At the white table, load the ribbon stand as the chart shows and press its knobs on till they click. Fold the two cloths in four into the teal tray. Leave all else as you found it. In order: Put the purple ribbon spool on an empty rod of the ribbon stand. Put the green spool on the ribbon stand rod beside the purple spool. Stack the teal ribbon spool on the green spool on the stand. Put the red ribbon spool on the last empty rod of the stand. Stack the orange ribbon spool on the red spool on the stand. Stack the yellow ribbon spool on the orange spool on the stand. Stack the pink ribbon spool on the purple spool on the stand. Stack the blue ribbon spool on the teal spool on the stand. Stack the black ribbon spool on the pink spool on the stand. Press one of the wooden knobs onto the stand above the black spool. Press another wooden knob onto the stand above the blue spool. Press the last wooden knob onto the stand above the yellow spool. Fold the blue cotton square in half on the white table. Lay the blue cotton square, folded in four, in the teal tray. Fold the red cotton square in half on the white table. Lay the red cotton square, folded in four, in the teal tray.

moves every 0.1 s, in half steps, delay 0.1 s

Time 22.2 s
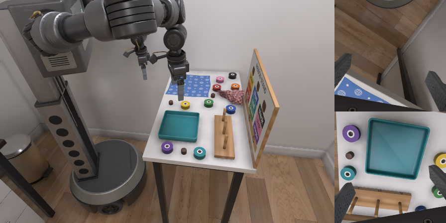C539 R499611419500600500482500598110e474524367 L454641515500600500482500598110e462528558

hold
R500494500 L500494500
R500480500e500482500 L500480500e500480500
R500464500e500464500 L500464500e500466500
R498458500e500456500 L500458500e500458500
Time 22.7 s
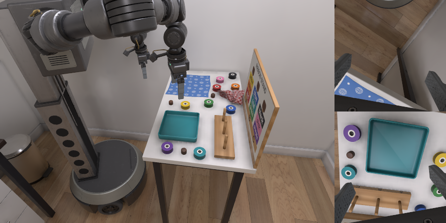C539 R499608419500600500482500598110e473523367 L454638515500600500482500598110e462526558

R498462500e500460500 L498464502e500464500
R500474502e502474500 L498476502e502476500
L500490500
R500500500
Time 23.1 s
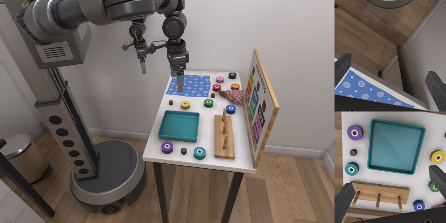C539 R499601419500600500482500598110e474515367 L453631515500600500482500598110e462519558

hold
hold
hold
B500500498
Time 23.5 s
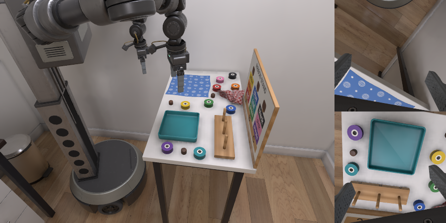C539 R499601419500600500482500598110e474515367 L454632515500600500482500598110e462519558

B500500492
B500500482
B500500471
R499500496 B500500461
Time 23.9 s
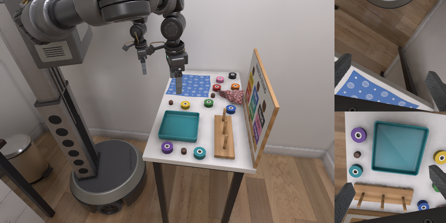C539 R497601415500600500485500599110e471515365 L455632512500600500485500599110e464519555

B500500452
R499500496 L500500496 B500500445
B500500438
B500500431
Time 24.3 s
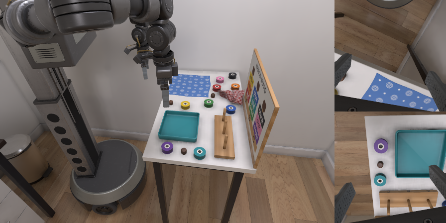C539 R486601395500600500500500600110e455515351 L460632498500600500500500600110e475519541

B500500426
B500500424
B500500421
R498500500 B500500421
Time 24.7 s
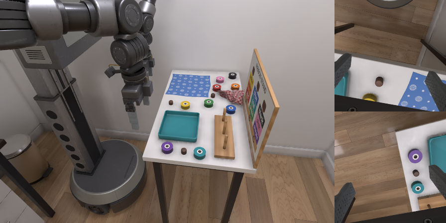C539 R465601370500600500523500597110e425515334 L463632476500600500523500597110e486519515

B500500422
B500500423
B500500424
B500500428
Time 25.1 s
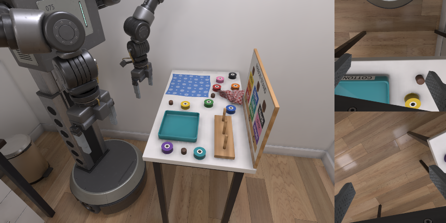C539 R437602349500600500545500589110e390515324 L460632453500600500545500589110e492519485

B500500436
B500500442
R502498502 B500500450
B500500457
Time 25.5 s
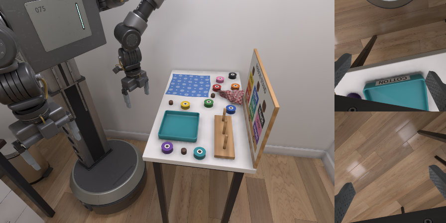C539 R412602338500600500562500579110e359515322 L454632435500600500561500579110e492519459

R502498502 B500500467
R502500502 L500500502 B500500477
B500500487
R504498502 L503500504 B503500495
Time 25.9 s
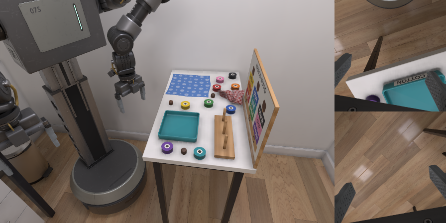C539 R399602334500600500569500573110e343515324 L450632427500600500568500573110e489519446

R504498502 B513500500
B529500501
B542500501
R509508489 B549500501
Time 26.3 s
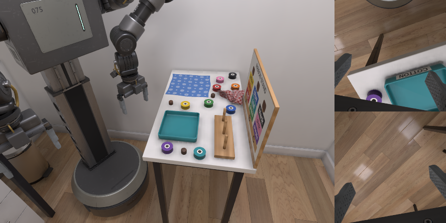C539 R404600330501600499569500573110e346515320 L455631423501600500569500573110e494519441

B549500501
B541500500
B525500500
L491494509
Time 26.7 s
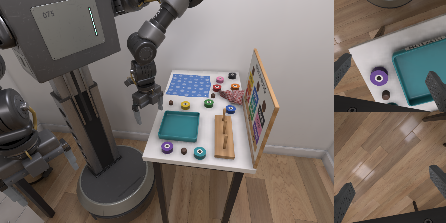C539 R420602314499600500569500573110e361515306 L471632407500600501569500573110e508519427

hold
hold
hold
hold
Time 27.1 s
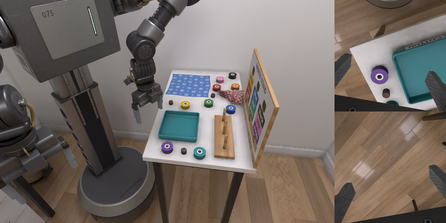C539 R419601316500600499569500573110e363515304 L469631409501600500569500573110e510519426

hold
hold
hold
hold
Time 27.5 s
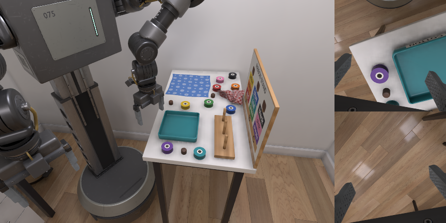C539 R420602314500600500569500573110e363515304 L471632407500600500569500573110e510519426

hold
L504502497500496500500
L505504495500490500500
L505506495500482500500
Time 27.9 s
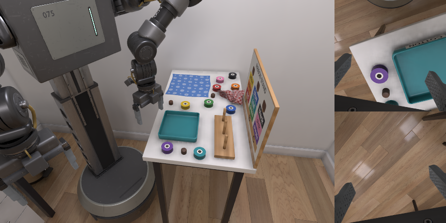C539 R420601315500600500569500573110e363515304 L471632407500600500567500574110e510519426

L504506497500476500495
L507508495500472500500
L509510491500468500493e509520505
L509512489500464500500e513524508
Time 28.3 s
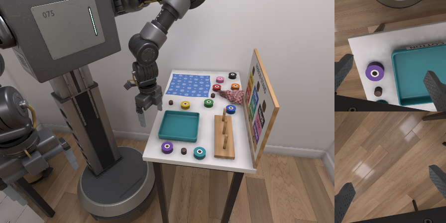C539 R420601315500600500569500573110e363515304 L472633406500600500553500585103e511521426

L509512489500464500500e509520505
L509512489500464500500e506514503
L507510489500464500495e506514503
L507510489500464500500e511522507
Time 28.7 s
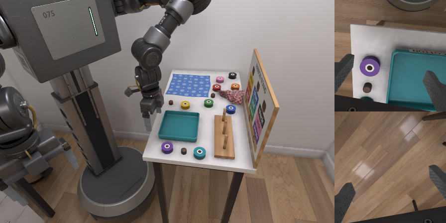C539 R420601315500600500569500573110e363515304 L474636404500600501528499596098e513525427

L509510489500464500500e515536512
L509512489500464500500
L509512489498464500495
L509512489498464500500
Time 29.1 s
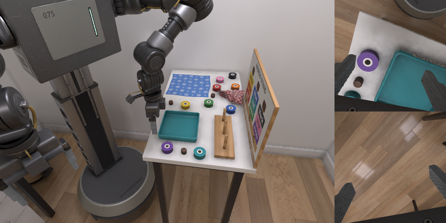C539 R420601315500600500569500573110e363515305 L476638401500600501502499600093e515531429

L509512491500464500500
L509510491500464500500
L509510491500464500496
L509510489500464500500
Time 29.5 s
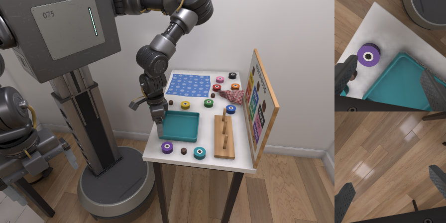C539 R420601315500600500569500573110e363515305 L478641399500600500475500597089e516534430

L509512489500466500497
L509512489500464500500
L509510489500464498500
L509510489500464498500
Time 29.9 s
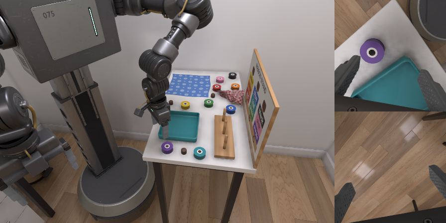C539 R420601315500600500569500573110e363515304 L480643397499600500450499587086e517537430

L507512491500464500496
L507512491500464500500
L509510489500466500497
L509510489498466500500
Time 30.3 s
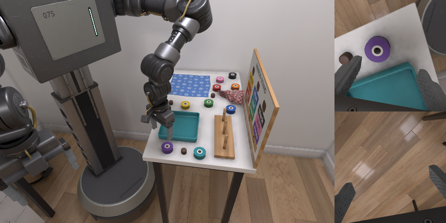C539 R420601315500600500569500573110e363515304 L482646395500600501429500571079e517541430

L509512491500464500500
L509512491500464500500
L509510489500464500495e498512500
L509510489500464500500e498510500
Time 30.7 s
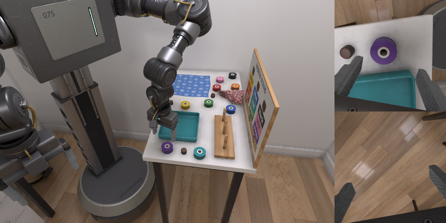C539 R420601315500600500569500573110e363515304 L484648393500600500413499550074e517544431

L509510489500466500500e498512500
L507510491500470500500e500514502
L507508493498474500500e500510500
L505506495498480500500
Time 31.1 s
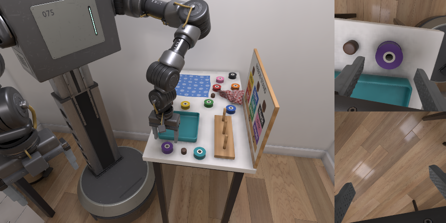C539 R420601315500600500569500573110e363514304 L485650390499600501404499528074e516547431

L504504497500486500497
L502502498500494500497
L500500500500498500497
hold
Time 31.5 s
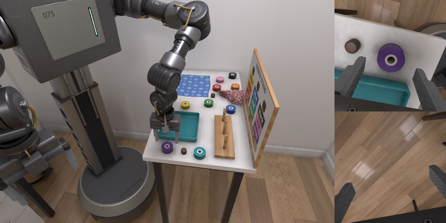C539 R420601315500600500569500573110e363515305 L486651390499600500402499519071e516548431

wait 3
L500506502
L500514502500500498497
L500522502
L498526502
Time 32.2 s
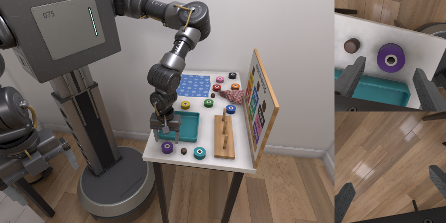C539 R420601315500600500569500573110e363515304 L486652390500600500402500519071e516549431

L498534504
L500540502500500500496
L500538502
L500532500
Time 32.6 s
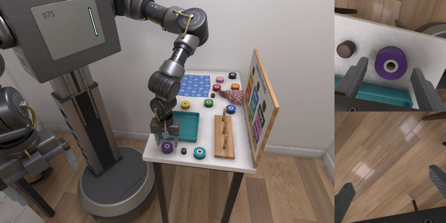C539 R420601315500600500569500573110e363515304 L486659390500600500402500519064e515554430

L500522500
L500516500
hold
hold
